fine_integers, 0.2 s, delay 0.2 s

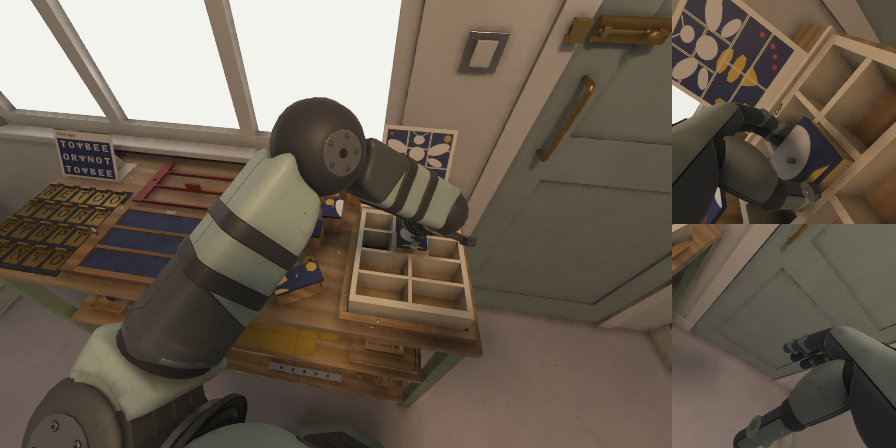R 430 -358 261, 0 0 -100, 100 0 0, 81, tips 13 -10 103, 18 89 104, 3 90 105, -11 90 102. L 582 53 101, -2 4 -100, -96 -28 1, 49, tips 13 -9 104, 20 -71 105, 6 -71 106, -9 -36 47. Base. Head 26 49. Camera 125 33 629, 59 29 -75, 44 -90 0
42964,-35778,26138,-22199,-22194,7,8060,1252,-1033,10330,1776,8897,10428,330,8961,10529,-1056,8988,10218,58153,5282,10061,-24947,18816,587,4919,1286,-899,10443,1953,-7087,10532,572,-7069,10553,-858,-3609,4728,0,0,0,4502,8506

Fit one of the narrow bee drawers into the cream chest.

42940,-35784,26147,-22209,-22205,4,8060,1251,-1032,10330,1776,8896,10428,329,8961,10529,-1056,8988,10219,58134,5241,9079,-24955,18829,597,3398,1410,-2425,10255,1922,-6390,10529,557,-6146,10422,-856,-3612,4720,-1,1,0,4499,8505
